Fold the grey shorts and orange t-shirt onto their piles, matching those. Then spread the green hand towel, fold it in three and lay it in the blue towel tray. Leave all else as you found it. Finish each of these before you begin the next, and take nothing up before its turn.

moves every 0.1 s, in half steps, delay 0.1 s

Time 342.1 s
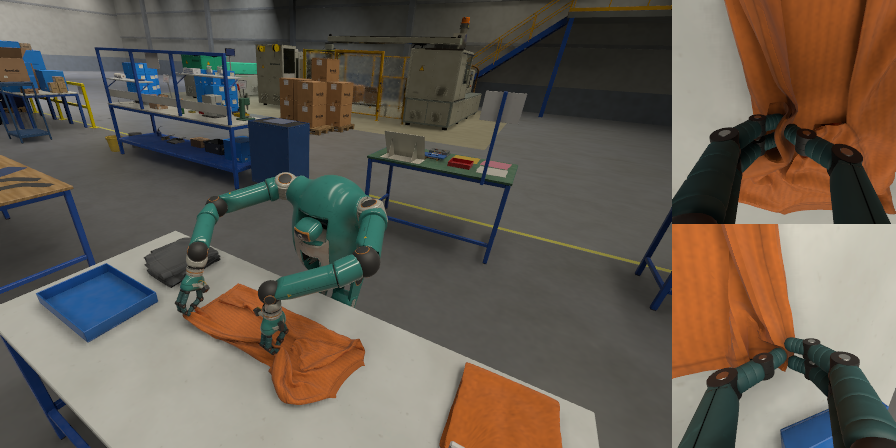C527 R371720481483594471452466419000t500494641i512509644m488510645e376653572 L461719444504600506562493578000t500508642i512493644m488492644e529641456

L505508506
hold
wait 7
L500502500
L500506500
L500508500
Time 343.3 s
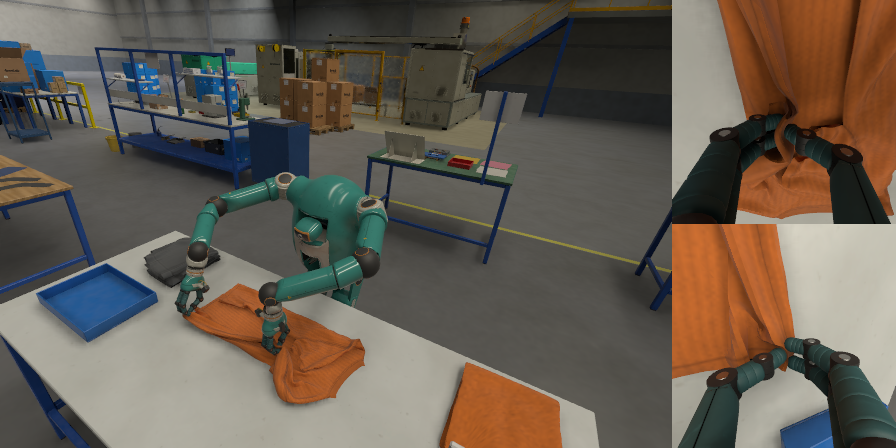C527 R371720481482594471452466419000t500494641i512509644m488510645e376653572 L461720444505600507562491578000t500508642i512493644m488492644e528642456

L500508500499502498500
L500508500
L500508500m500518491
Lt500487493i500510495m500510495
Lt500505500i500494500m500495500
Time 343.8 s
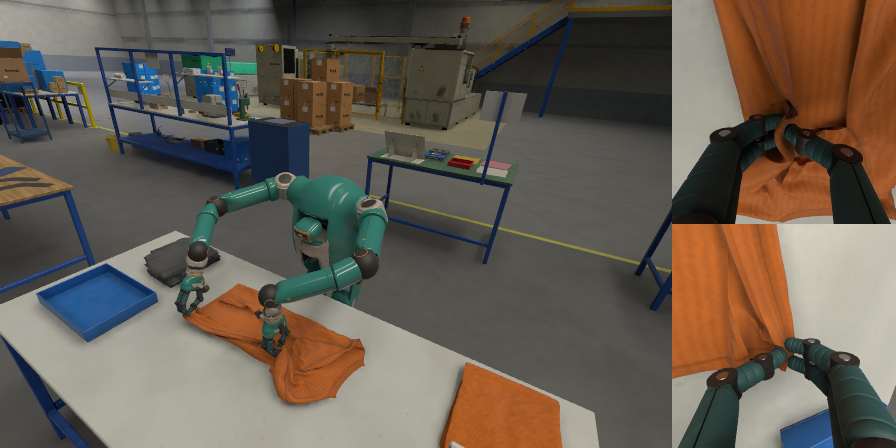C527 R371720481482594471452466419000t500494641i512509644m488510645e376653572 L461722444506600506563491577000t500508642i512493644m488492644e528643456

Lt500517503i500483502m500484502
Lt500520504i500481502m500483502
Li500485502m500486502
Lt500507501i500493501m500494501
Lt500501500i500498500
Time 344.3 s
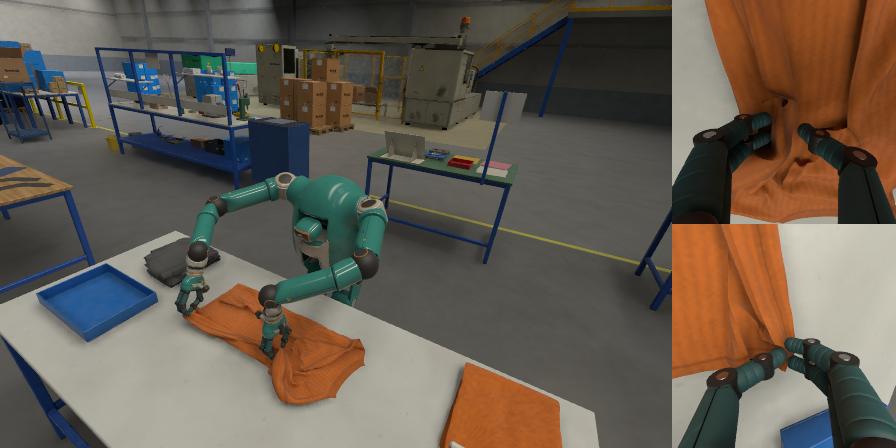C527 R371720481482594471452466419000t500494641i512509644m488510645e376653572 L461722444506600506563491577035t500527645i512475646m488475646e528643456

hold
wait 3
L500488500e500486500
L498472501
L497458502
R501502502 L498456507501498502500
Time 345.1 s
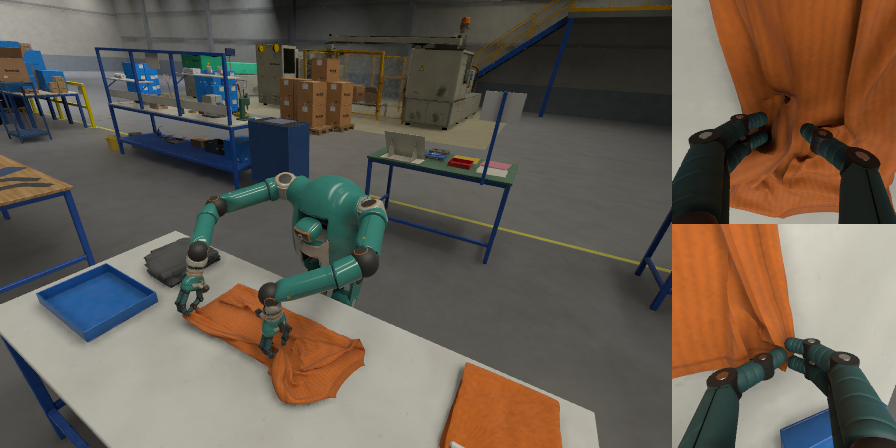C527 R371720481482594471452466419000t500494641i512509644m488510645e376652572 L461718444506600506563492577036t500527645i512474646m488474647e528639456

L493458510500500507500
L486466515500500510500
L474472525499502516500
L461476535497502520500
L454482542497502520500
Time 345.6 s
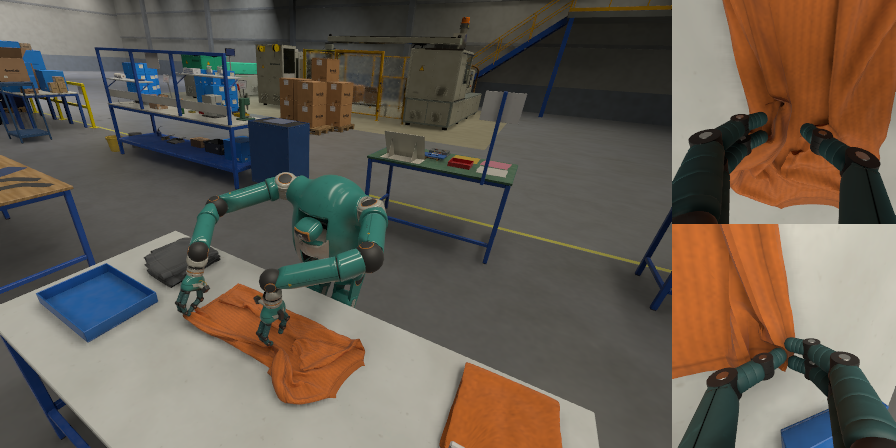C527 R372720482482594471452466419000t500494641i512509644m488510645e376653572 L457709449496600506564498577036t500527645i512474646m488474647e532635455

L448486547498502521500e493494500
L446490548498502521500
L448492547497502520500t500497500i500503501m500503500
L454496545500500517500t500496499i500502500m500503499
L457502543504500515500t500488496i500508498m500510497
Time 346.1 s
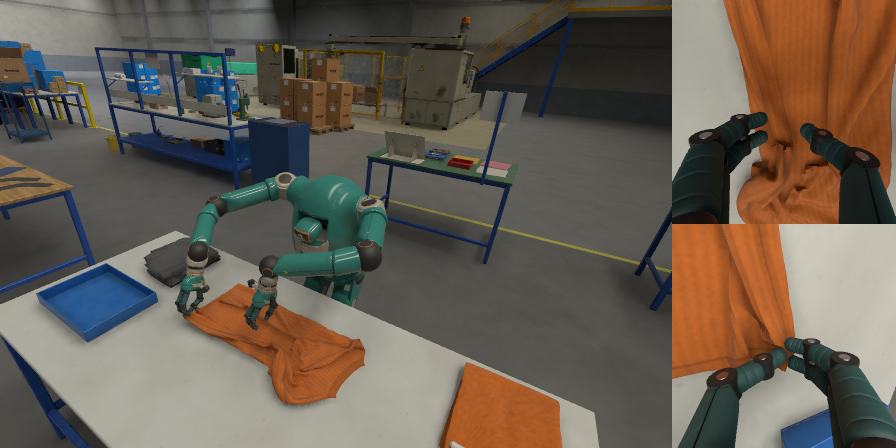C527 R371720482482594471452466419000t500494641i512509644m488510645e376653572 L442705462478597504564512576033t500526645i512475647m488475647e528636456

L456504541504500515500t500496500i500505500m500504500
L456504541505500516500t500494499i500506499m500505499
L457506543506500515500t500502502i500500501m500500501
L459510541505500514500t500499502i500503501m500503501e476512505
L460512540502502513500t500499502i500503501
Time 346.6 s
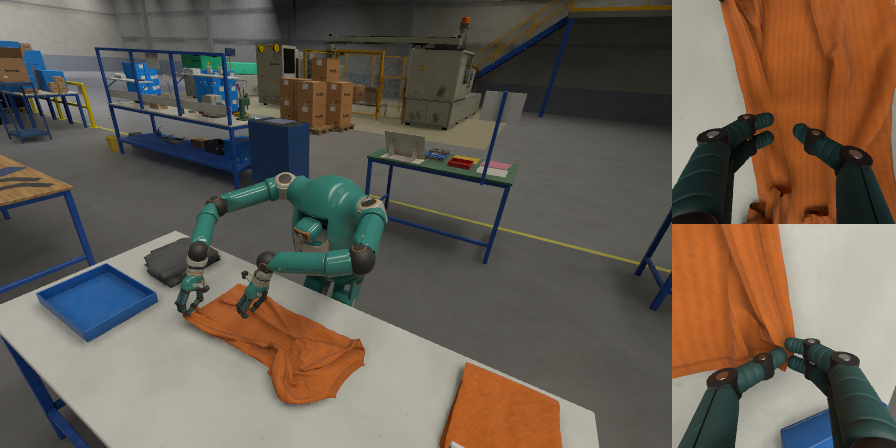C527 R371720482482594471452466419000t500494641i512509644m488510645e376653572 L430707473465593508562517577021t500519644i512481646m488482646e523640457

L465510534504502512500t500497501m500504501
L473510528504500509500t500497500i500503500m500502500
L480508517502500506500t500490496i500507497m500507497
L490504510501500504500t500498500i500503500m500502500
Lt500493497i500505498m500506498
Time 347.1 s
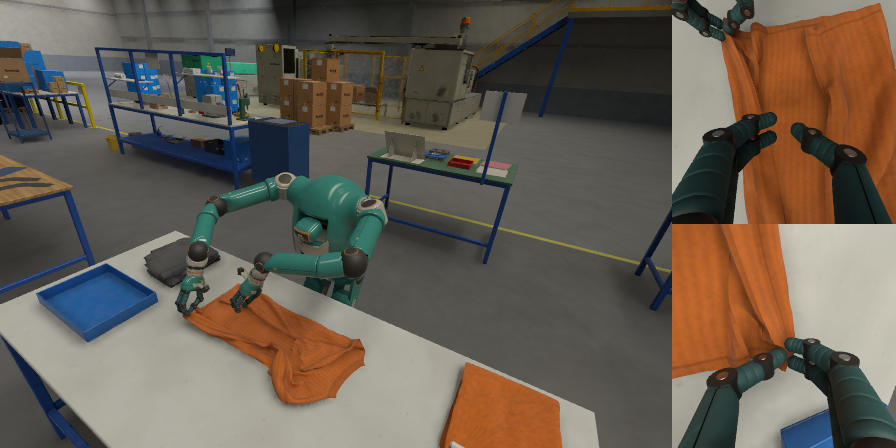C527 R371720482482594471452466419000t500494641i512509644m488510645e375653572 L422709481457590510561520577009t500512644i512487645m488487645e519643458

Lt500489495i500509497m500510497
Lt500499500i500501500m500501500
Lt500506503i500497502m500496502
hold
hold
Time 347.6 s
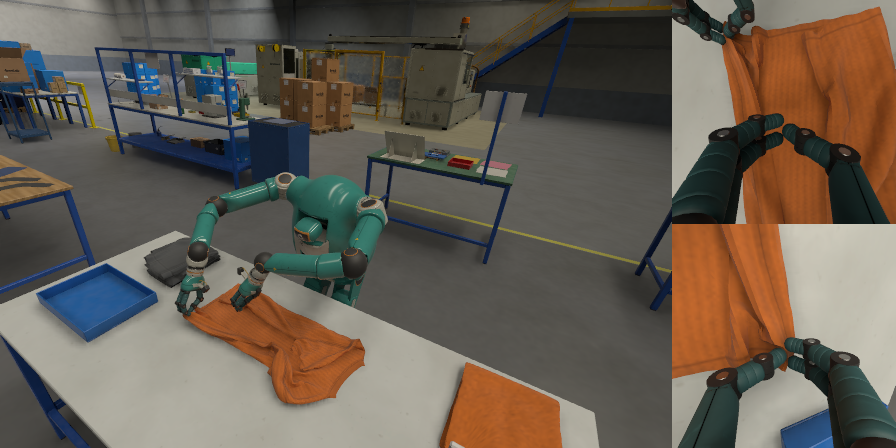C527 R371720482482594471452466419000t500494641i512509644m488510645e375653572 L422709481457589511561520577005t500511644i512489646m488489646e519643458

hold
hold
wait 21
L489500506t500499500m500501500
L480502513
L468502521t500496498i500503499m500503499
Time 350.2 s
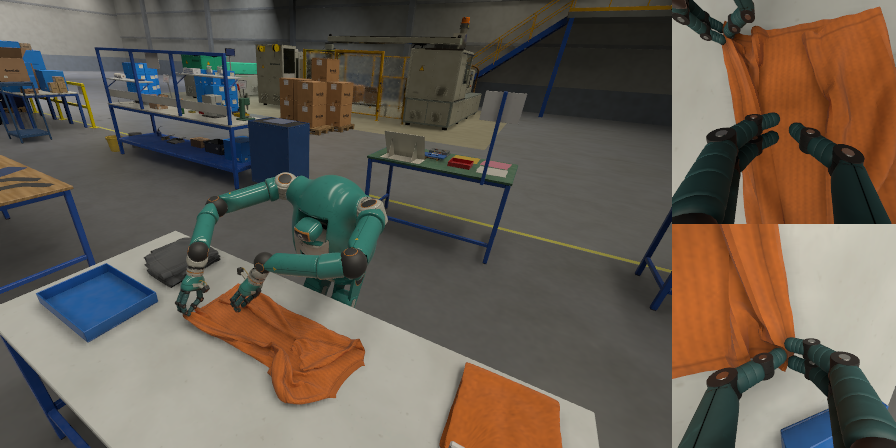C527 R372720482482594471452466419000t500494641i512509644m488510645e375653572 L421709482457589511560520577010t500514646i512487646m488487647e517644459

L459504526t500498500i500502500m500502500
L453508531t500494498i500504499m500504499
L451512532t500499501i500502501m500502501
L451514532t500497501i500504501m500504501e448504527
L452516529t500498501i500504500m500504500
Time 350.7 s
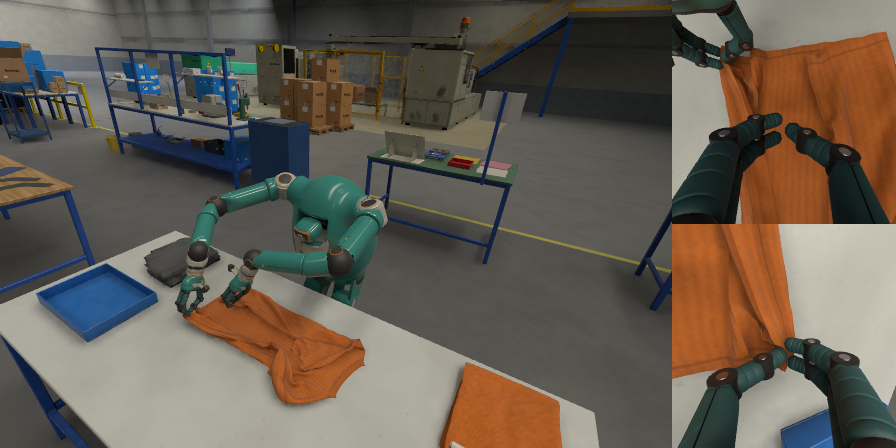C527 R371720482482594471452466419000t500494641i512509644m488510645e376653572 L409712489457590511561520577002t500509645i512491646m488491647e504646464

L453518528497500500500t500496501i500505500m500505500
L458524527t500495498i500505498m500505498
L459526526t500486493i500512495m500512495
L461532525t500476485i500519490m500519490
L464536522t500475484i500520489m500521489
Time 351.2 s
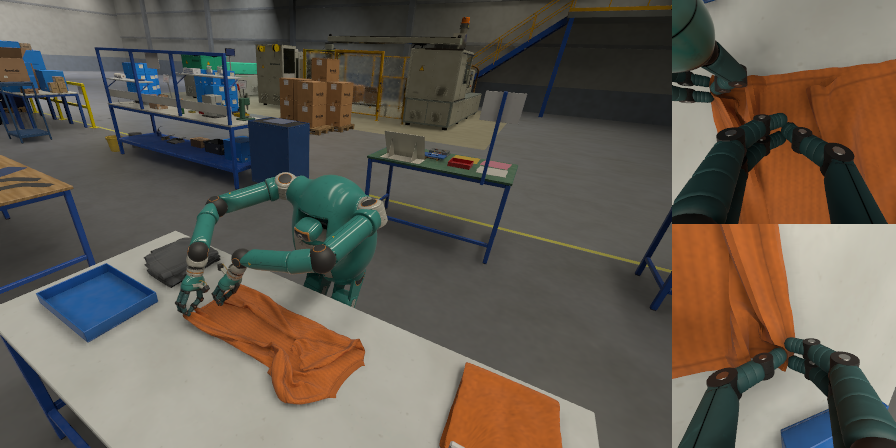C527 R371720482482594471452466419000t500494641i512509644m488510645e376653572 L397718496457590509561521577000t500504644i512497645m488497646e492651473

L469536519t500482489i500514492m500515492
L478532514t500490494i500508496m500508496
L486524508t500497498i500503499m500503499
L494512505t500502501i500498501m500498501
L498502501t500502500
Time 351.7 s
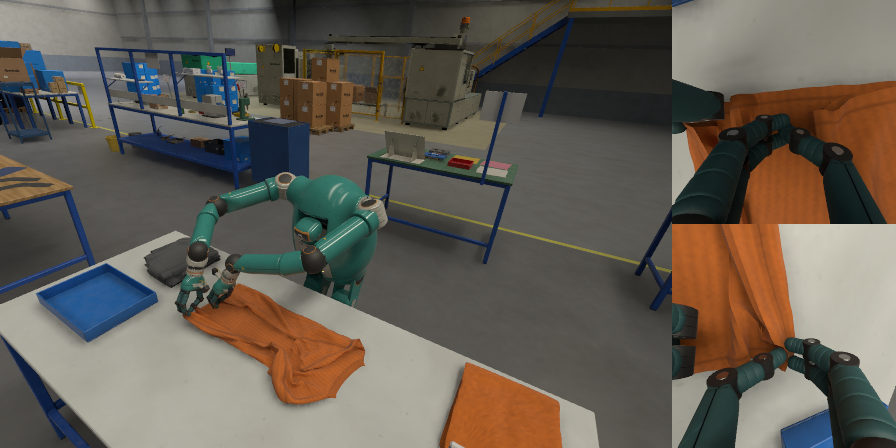C527 R371720482482594471452466419000t500494641i512509644m488510645e376653572 L391726500457590509561521577000t500503644i512498645m488498646e487656479

hold
hold
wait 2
L498500501502500499500
L497502502503498500500
L497504502
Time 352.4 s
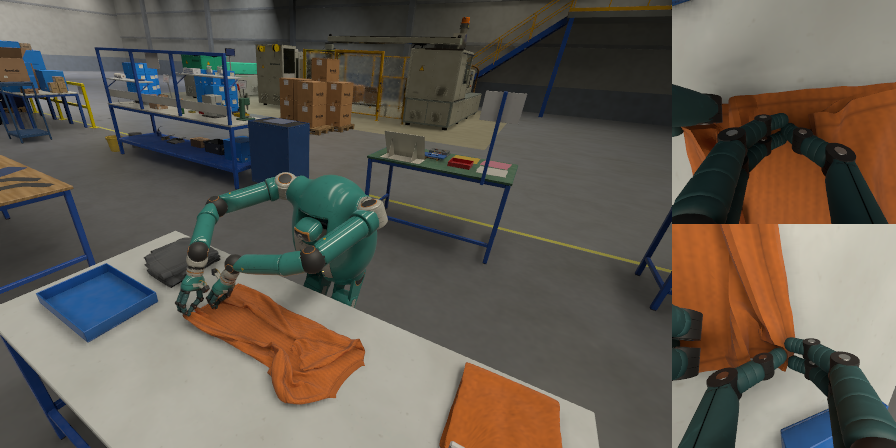C527 R371720482482594471452466419000t500494641i512509644m488510645e376653572 L390726500457590510560520577000t500505644i512497646m488497646e487656479

L497504502
L497504500
L497504500
L498504501t500499500
L498504501t500492496i500506497m500506497
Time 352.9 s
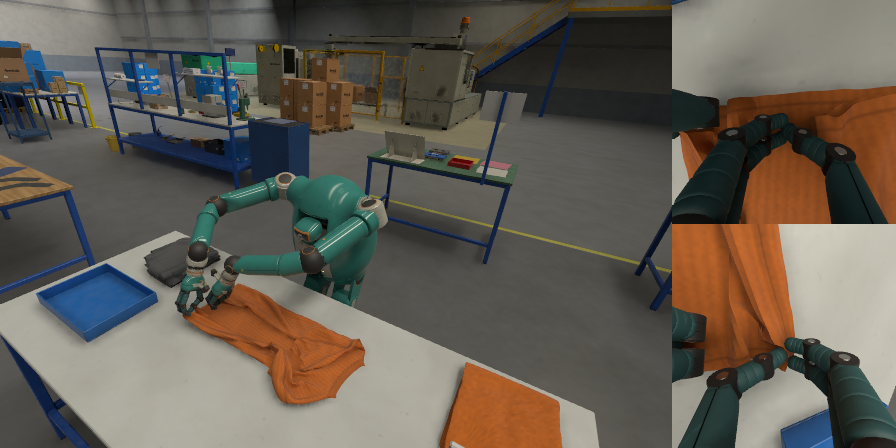C527 R371720482482594471452466419000t500494641i512509644m488510645e376653572 L389727501457590510560520577000t500505644i512497646m488497646e486657480

L499504498t500482490i500514492m500514492
Lt500474482i500521487m500521487
L500502500t500475483i500520488
Lt500477485i500520489m500520489
hold
L498502501i500518490
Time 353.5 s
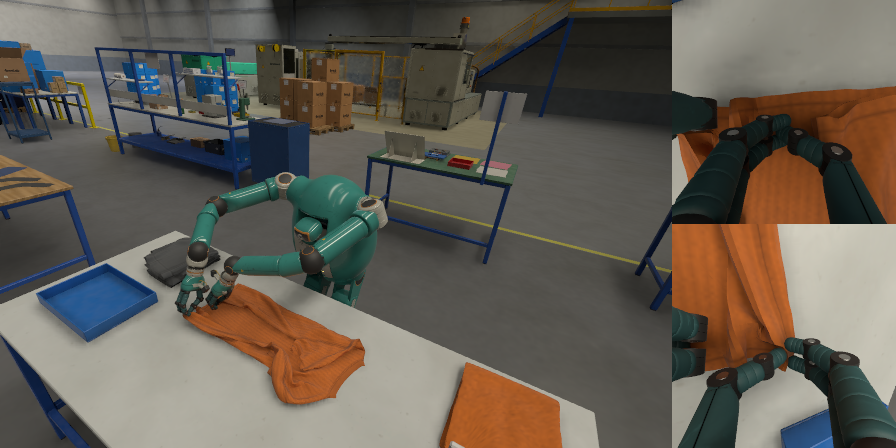C527 R371720482482594471452466419000t500494641i512509644m488510645e376653572 L389727501457590510560520577000t500499641i512500644m488500644e486657481

L498504501
hold
L498506501
hold
hold
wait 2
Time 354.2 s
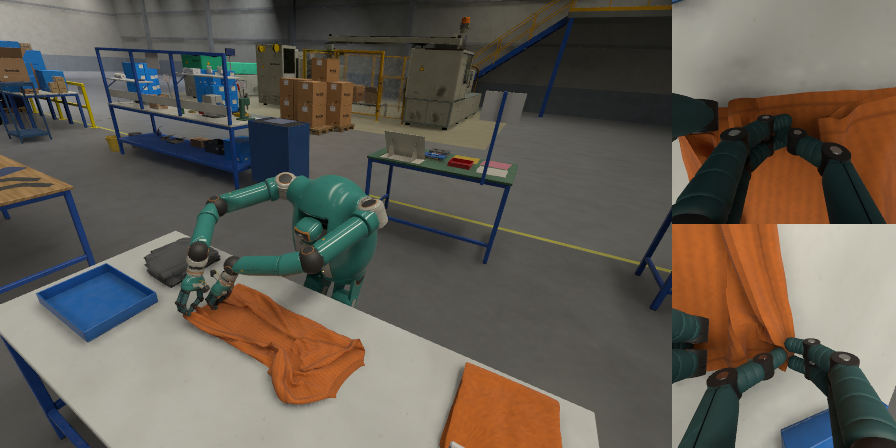C527 R372720482482594471452466419000t500494641i512509644m488510645e376653572 L389728501457590510560521577000t500499642i512500644m488501644e485657481

hold
hold
hold
L500506503500502500500
hold
hold
hold
hold
hold
L501508502
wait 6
R499500498
R495500494498500501500
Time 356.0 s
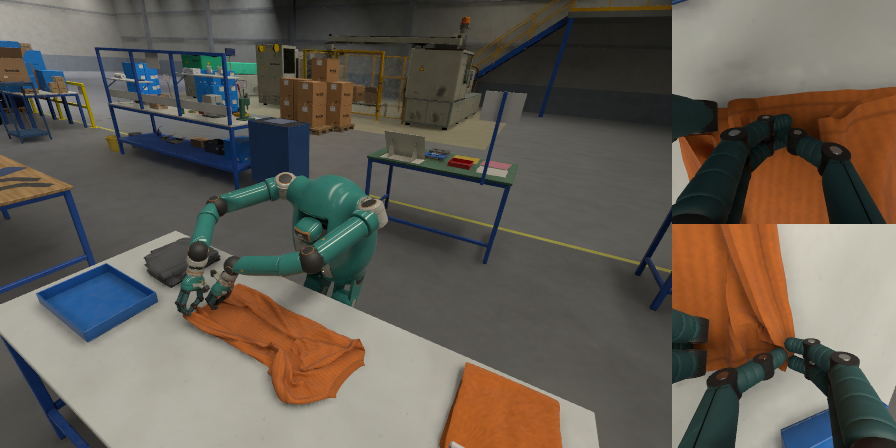C527 R372720482482594471452466419000t500494641i512509644m488510645e376653572 L389728501456589510560521577000t500499642i512500644m488501644e486657481

R493502490
R493502490497500500500
R494500489497500500500
R493502490497500502500
R494500489
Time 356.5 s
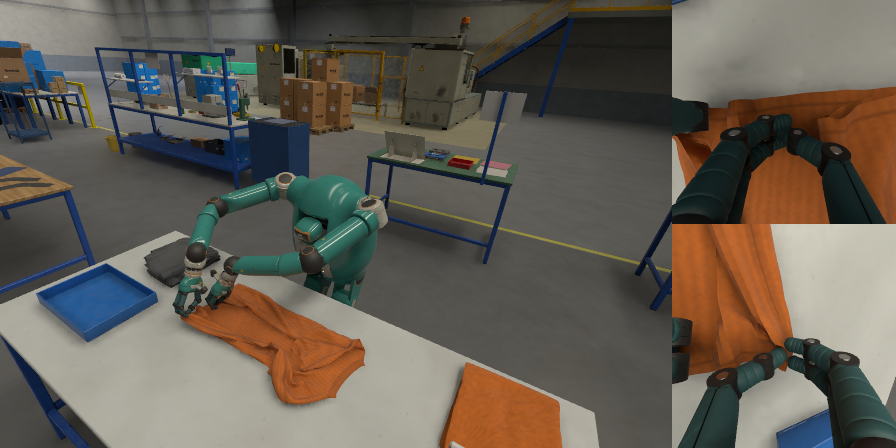C527 R370720479481593469452464420000t500494641i512508644m488511645e376653571 L389728501456589510560521577000t500499642i512500644m488501644e486657481

R494502492498500501500
R493500490
R493502490498500501500
R493500488497500502500
R494502489
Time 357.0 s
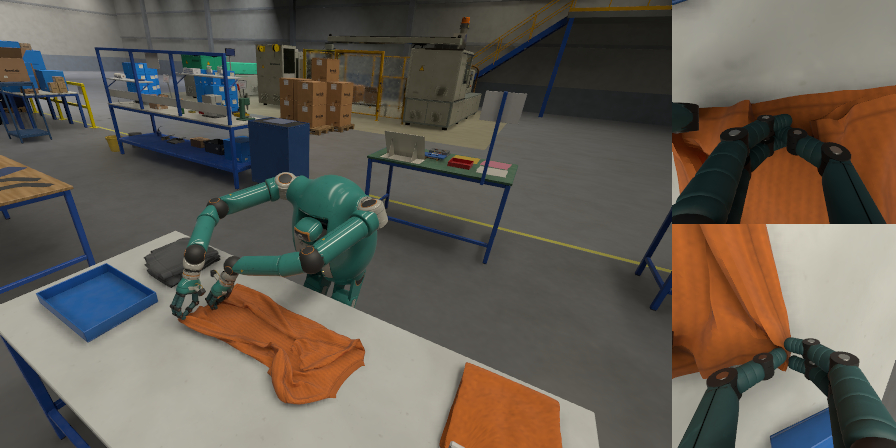C527 R368721476480592467453462420000t500494641i512508644m488511645e377654569 L389728501456589510560521577000t500499642i512500644m488501644e486657481

R493500490497500500500 L500508503
R492500489496500501500
R492502489m500480490
R493502490
R493502490498502501500t500519489i500483492m500482491 L501508502
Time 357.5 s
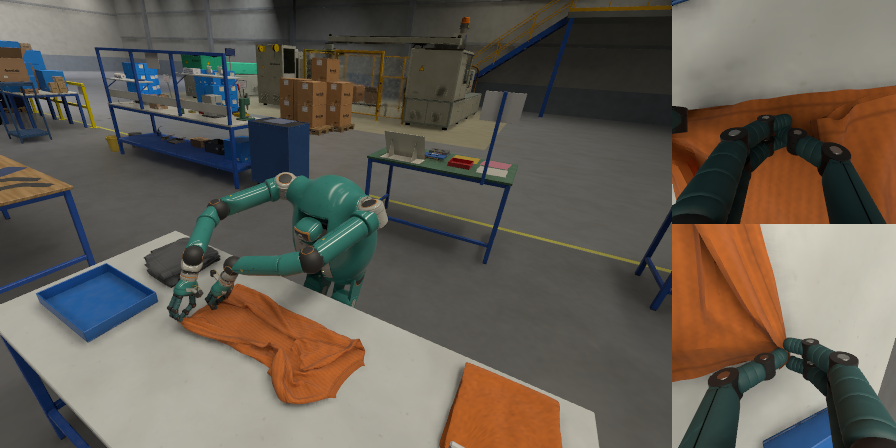C527 R366721474480592465453460421000t500496640i512507644m488508644e378654568 L389728501456589510560521577000t500499642i512500644m488501644e485657481

R493502490497500502500
R493502490
R494502492498500501500i500482491
R494500489t500519488m500481491
R493502490498500501500
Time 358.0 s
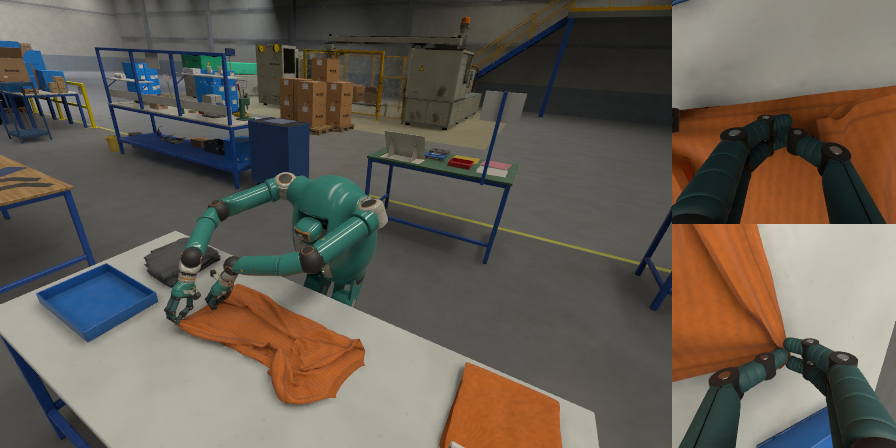C527 R365721471478591464454458422000t500496641i512507644m488508644e379655566 L389728501456589510560521577000t500499642i512500644m488501644e485658481

R493502490497500502500
R493502490t500520488
R494502489
R497500492497500500500
hold
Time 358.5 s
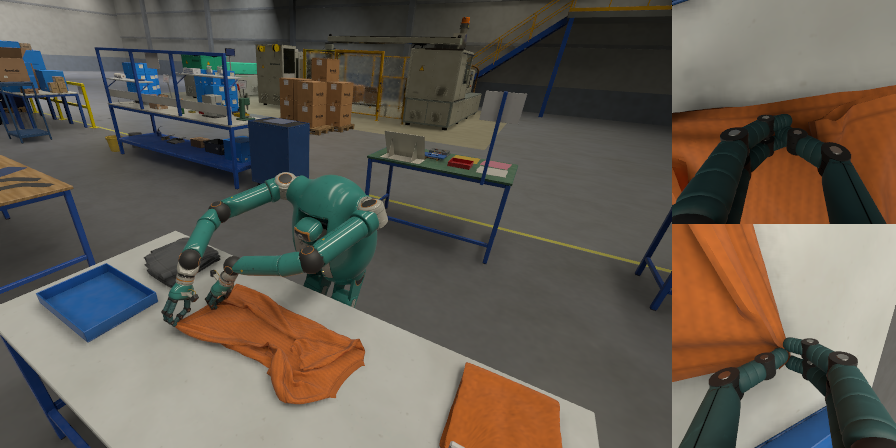C527 R364721469478590462454456423000t500496641i512507644m488508645e381656564 L389728501456589510560521577000t500499642i512500644m488501644e485658481

hold
hold
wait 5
L507496500500500497500
L515480496
L522464489
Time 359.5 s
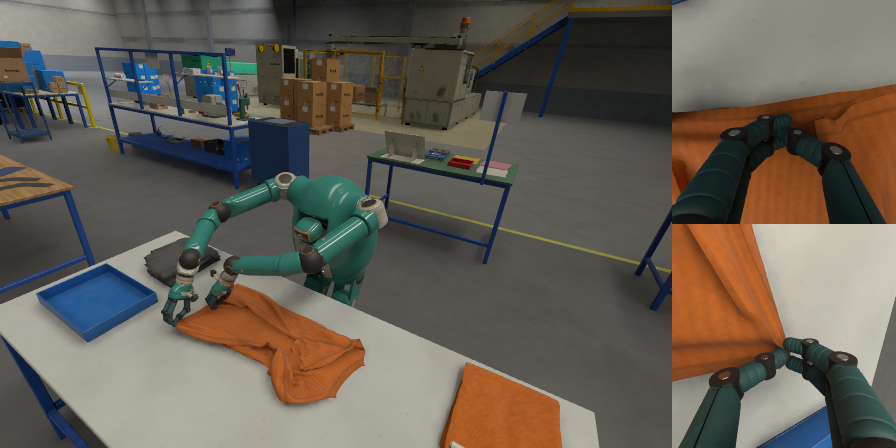C527 R363721469478590462454456423000t500496641i512507644m488508645e380656565 L390727501458590510561520577000t500499642i512500644m488501644e486656480

Ri500481491 L532454479499502498500t500480486m500517490
L541454469496502495500t500487492i500511494m500511494
Rm500481490 L547458459496502491500t500500499i500500499m500499499
Ri500481490 L553464450494502489500t500515503i500486502m500486502e536462465
L555468443494502489500t500510503i500492502m500491502e539462465
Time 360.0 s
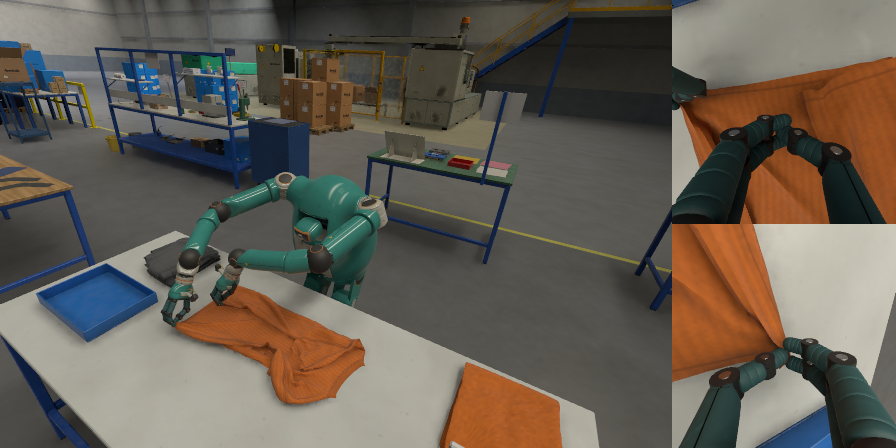C527 R363721469478590461454455423000t500496641i512507645m488508645e380656565 L400715493461592508562520576000t500501642i512498645m488499645e495648470

L557474437494502489500t500517504i500485502m500485502
L558480434493502488500t500508502i500494501m500493501
L556484435493502490500t500511501i500490501m500490501
L554492439493502490500i500493500m500493500
L554498439494502489500
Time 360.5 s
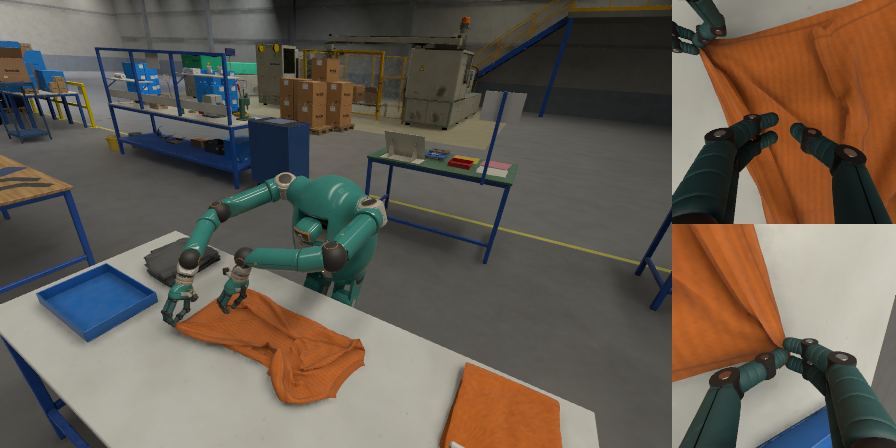C527 R363721469478590461454455423000t500496641i512507645m488508645e380656565 L416709475470595502566519573018t500518646i512484647m488484647e508642462

L554500439494504489500e535484483
L553500437493504490500
L553500437493506490500
L553504437493506488500
L553504435492504489500
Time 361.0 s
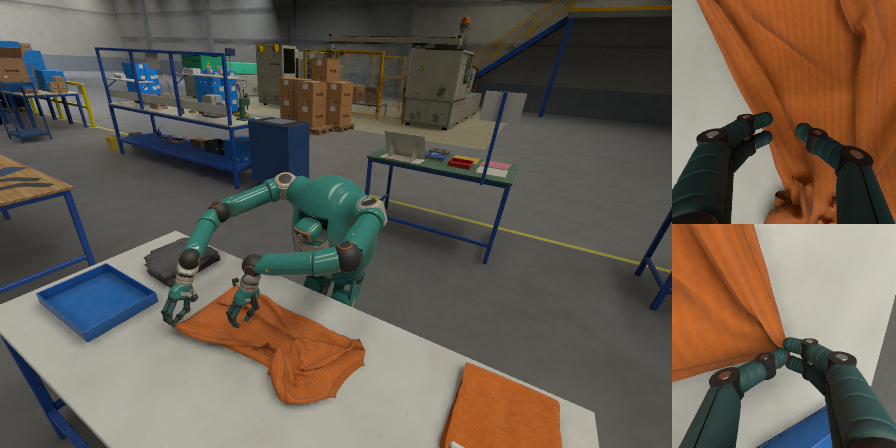C527 R363721469478590461454455423000t500496641i512507645m488508645e380656565 L431709458479598498570517569025t500522646i512480647m488480646e517639458

L552504436493504490500
L552506433493504490500e528492494
L552508433494504489500e525492494
L549508435493506490500e522496493
L547512439493504490500e519502496
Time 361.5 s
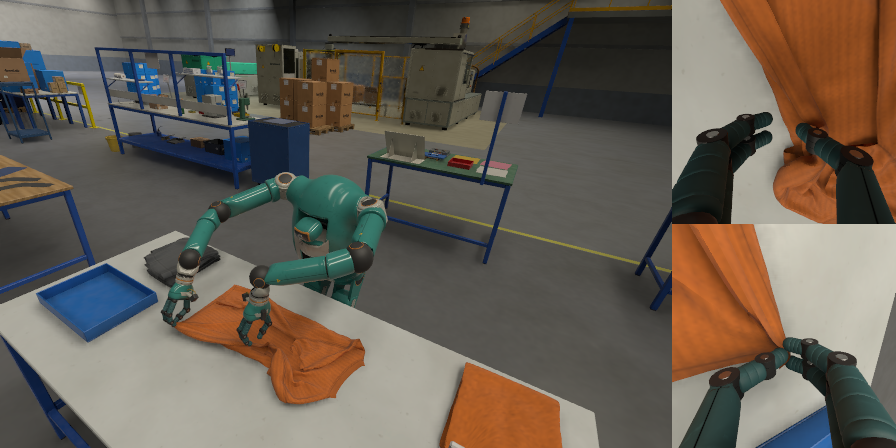C527 R363721469478590461454456423000t500496641i512507645m488508645e380656565 L445710440488599492574514565025t500522646i512480647m488480646e525637456

L541506444494504492500e516500498
L532508456495504494500e510500500
L524512469
L511502484499500498500
L504500495
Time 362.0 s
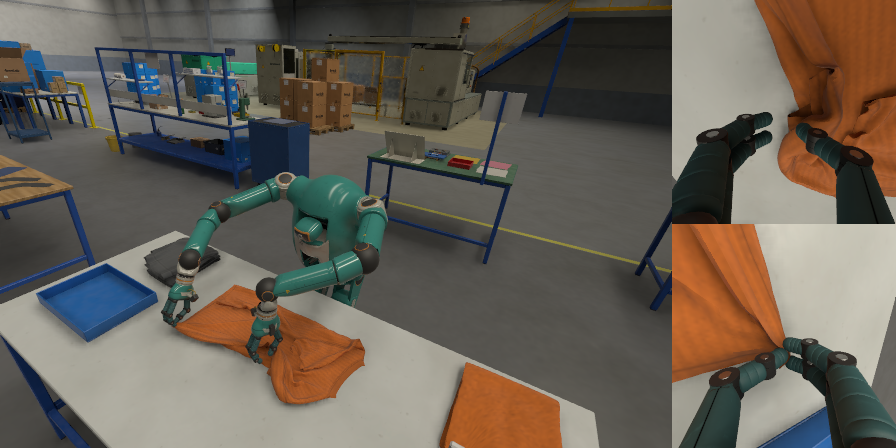C527 R363721469478590462454456423000t500496641i512507645m488508645e380656565 L454713428493599488577513562025t500522646i512480647m488480646e528638456

hold
hold
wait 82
L499500496498496501500t500501500i500499500m500499500
L498500491498490501500t500504500i500496500m500496500
L499502486497482502500
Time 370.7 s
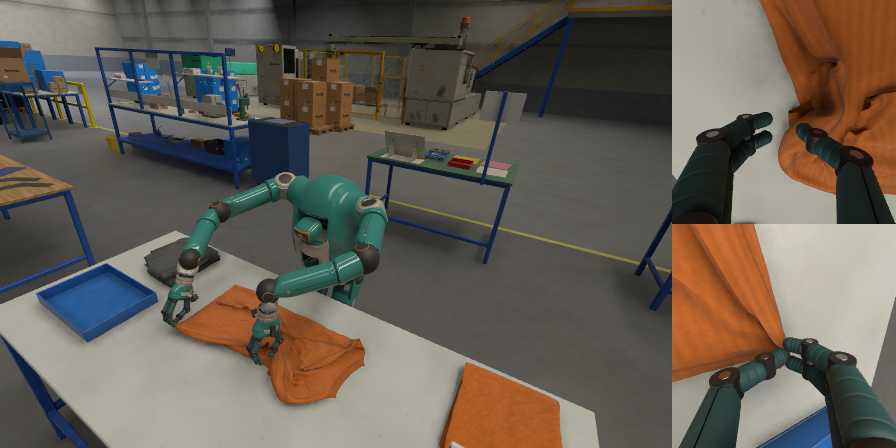C527 R363721469478590462454456423000t500496641i512507645m488508645e380656565 L454712428493599487576513564026t500522646i512479647m488479646e528638456

L498502484495476504500i500496500m500496500
L500502483496472505500t500504500i500496500m500496500
L500504483496470505500t500504500i500496500m500496500
L500506483495468506500t500505500i500495500m500495500
L501506484495468506500
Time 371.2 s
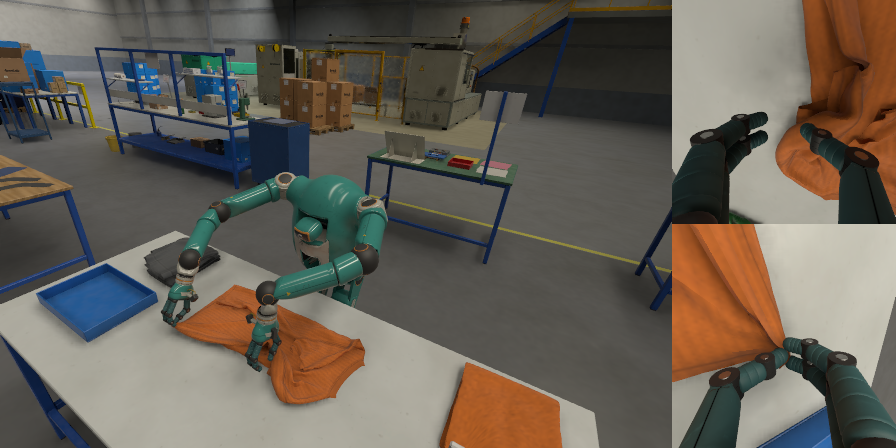C527 R363721469478590462454456423000t500496641i512507645m488508645e380656565 L454713423493598482557519580038t500528646i512473647m488473647e527639456

L502506486495468506500t500506500i500494500m500494500
L502506489494468505500t500503500i500497500m500496500
L503508490494470505500t500506500i500494500m500494500
L504508492495470506500t500503500i500496500m500497500e499496498
L505508494495470506500t500506500i500494500m500495500
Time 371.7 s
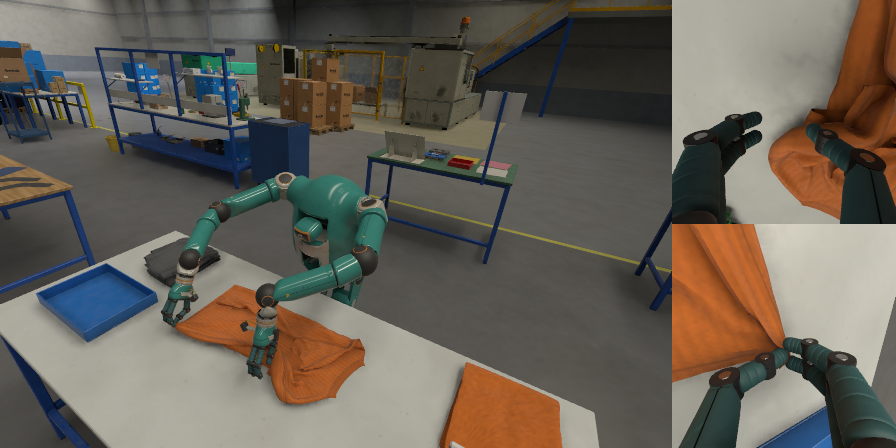C527 R363721469478590462454456423000t500496641i512507645m488508645e380656565 L455715419494597475530526592051t500535646i512467647m488466647e527639456

L505510496495470504500t500504500i500496500
L506516498494472502500
L507522500493474500500
L507524502493476500500
L507522502494480499500
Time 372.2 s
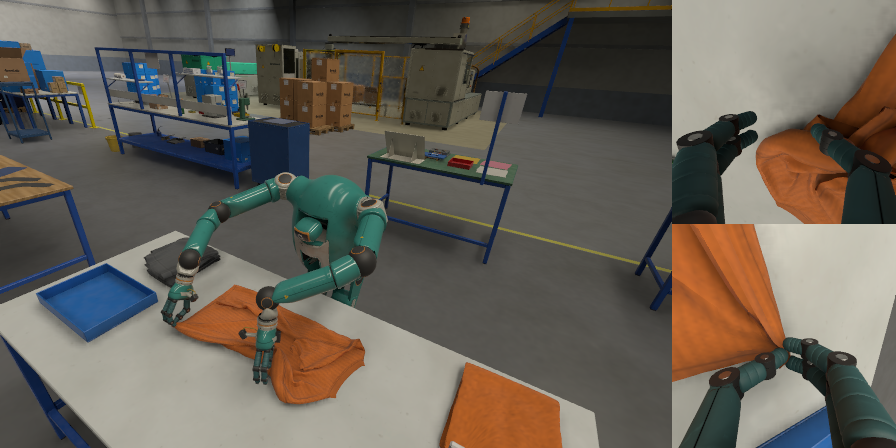C527 R363721469478590462454456423000t500496641i512507645m488508645e380656565 L456719418499595469504531595060t500539646i512462647m488463646e525641456

L504518502496484501500
L504514502497488500500
hold
L500502500500498500500
L500500500
